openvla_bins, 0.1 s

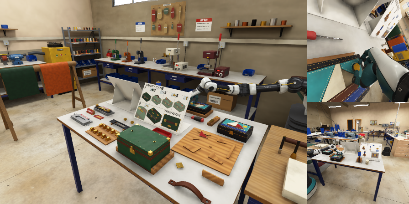R 335 13 1504, -1 85 52, -100 1 -3, 12, tips 17 28 107, 17 64 108, 7 45 62, -10 42 56, -22 41 51. Base. Camera 1457, 0 -93 -37

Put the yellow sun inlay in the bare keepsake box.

128 130 129 128 128 128 0 128 128 128 128 128 128 128 128 128 128 128 128 128 128 128 128 128 128
